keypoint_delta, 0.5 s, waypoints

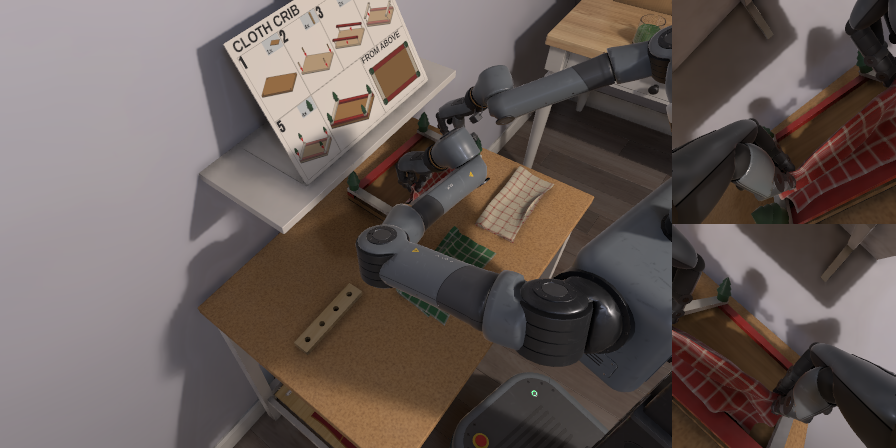R 229 939 1049, 5 100 -3, -80 6 60, 1, tips 16 34 125, 24 51 125, 6 52 126, -14 43 56. L 116 947 892, -3 100 -1, 79 2 -61, 0, tips 16 -35 125, 24 -51 125, 6 -50 126, -14 -43 57. Base. Camera 1058, -7 77 63, 100 9 0

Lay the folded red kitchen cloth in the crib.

R479529525489502509497500504t502522493i499492497m500491495r500500500 L476526527496501505496500505t502482494i499508497m500509495r500500499 B500500500
